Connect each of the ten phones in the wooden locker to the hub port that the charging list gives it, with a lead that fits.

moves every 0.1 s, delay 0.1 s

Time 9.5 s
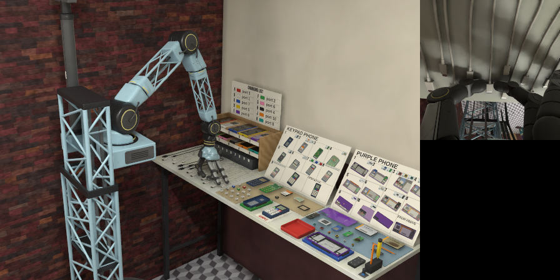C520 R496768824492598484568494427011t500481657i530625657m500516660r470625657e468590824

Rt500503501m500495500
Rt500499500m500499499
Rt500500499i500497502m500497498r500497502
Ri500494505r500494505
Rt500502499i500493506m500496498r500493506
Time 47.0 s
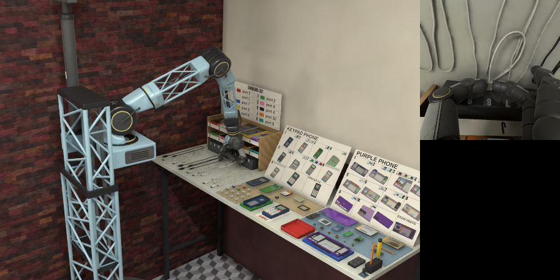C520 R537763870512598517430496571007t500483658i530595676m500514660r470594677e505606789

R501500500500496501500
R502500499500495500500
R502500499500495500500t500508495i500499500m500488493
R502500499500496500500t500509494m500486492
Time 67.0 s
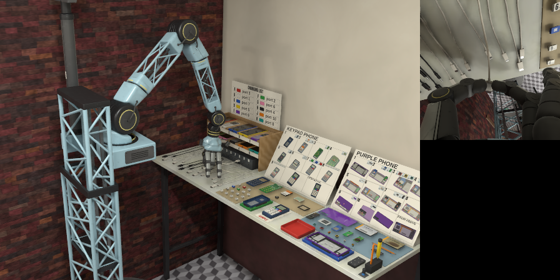C520 R498747821483599496542503409008t500482658i530612667m500513660r470612667e468572803

R515482508513450503500i500497502m500490495r500499500
R516487509514450502500t500507496i500498502m500489494r500498501
R516491510514450501500t500508496i500497502m500488494r500497502
R517495510514450499500
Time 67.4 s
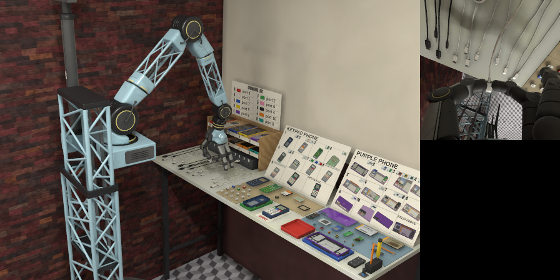C520 R504740825482598502590517460007t500482658i530608670m500513660r470608669e476569788

R518498511514450498500t500509495i500497502m500487493r500496502
R519501511515450497500i500497502m500486492r500496502
R519504511515450496500t500510494i500496502r500496502
R520506512514450494500m500485491r500496502
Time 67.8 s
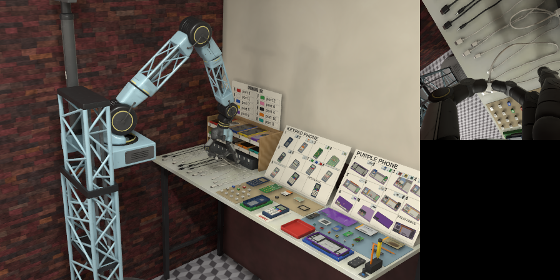C520 R510739829482598507596516522007t500482658i530605672m500513661r470604671e484572779

R520509513513450493500t500511494i500497502m500484491r500496502
R522511514513451491500t500511493i500496502m500483490r500496502e530525473
R523514515512451490500t500512493i500495502r500496502
R525516515511451488500
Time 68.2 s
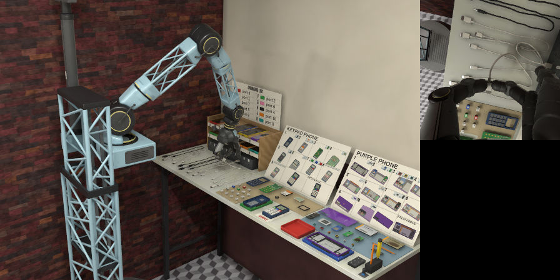C520 R520743834484598514552496585007t500482658i530599674m500513661r470599674e498583766

R525519518510451486500i500497501r500497502
R526521519508451484500
R527523520505451482500
R527524520502454481500
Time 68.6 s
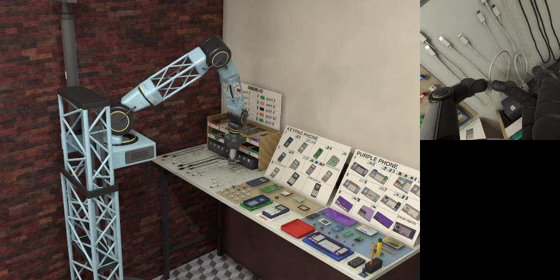C520 R531751841492598518483481597007t500482659i530596676m500513661r470596676e506594764

R525524521499460481500
R523521519498469483500
R520519517497478487500
R517513513497487491500
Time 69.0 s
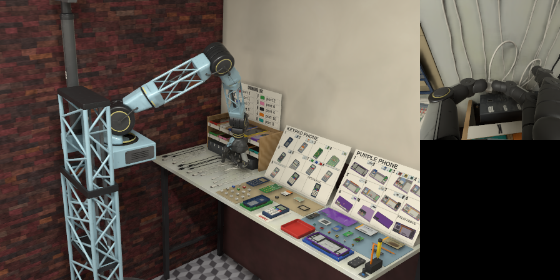C520 R541760849506599516434492575007t500482659i530595676m500513661r470596676e508601774

R512507509i500499501m500481489r500499500
R508501505500499498500
R504499503t500509495i500498501m500486492r500499500
R502500502t500506496m500490495r500499501
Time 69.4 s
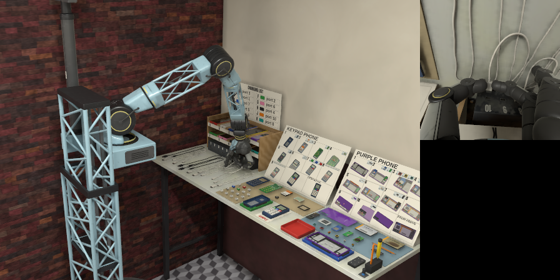C520 R546763852510598515428497569007t500482659i530595676m500513661r470594676e508604777

R501500502t500507496i500499500r500499500
Rt500508495m500488493
Rt500509495i500501500m500486492
Rt500510494m500484491r500501500
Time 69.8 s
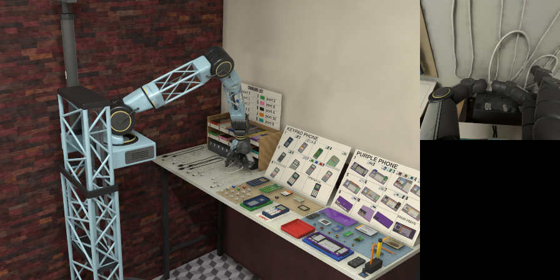C520 R546763853510598515428497569007t500482659i530595676m500513661r470594676e508604778

R500500500t500511493m500483490
Rt500512493m500481489
R500500500499500500500t500509495i500497501m500486493r500497501
R501499502494501499500t500506496m500491495r500496502
R502497504489501499500t500507496i500498500m500490495r500498501
R503496506488501498500t500508496i500501500m500489494e492504524
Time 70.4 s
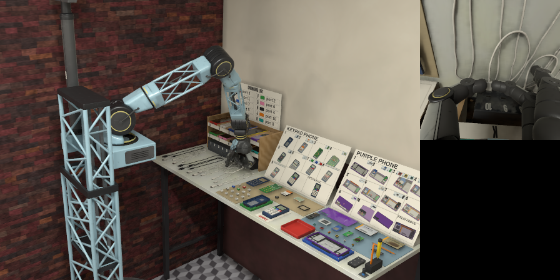C520 R547763853510599512428499569007t500482659i530593677m500513661r470595676e508604780

R503497504489501499500t500509495i500502499m500487493e494506521
R502498502493501499500t500510494m500486492r500500499e495503514
Rt500511494m500484491
Rt500512493m500483490
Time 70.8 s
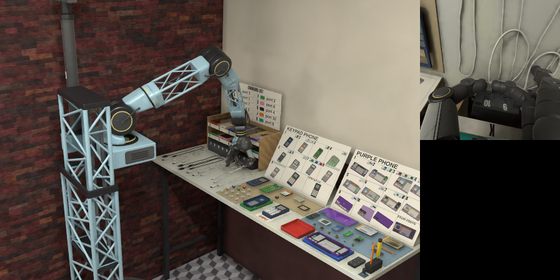C520 R548761854511599498429510570007t500482659i530594676m500513661r470595676e505605788

Rt500510494m500485491r500500501
Rt500509495m500487493r500499501
hold
hold
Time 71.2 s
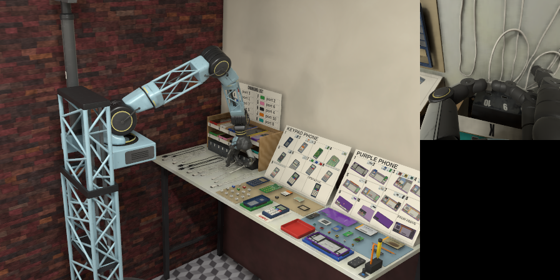C520 R548761854512599498429510570007t500482659i530594676m500513661r470595676e505605788

hold
hold
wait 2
R501500500m500486492
R502501501t500510494
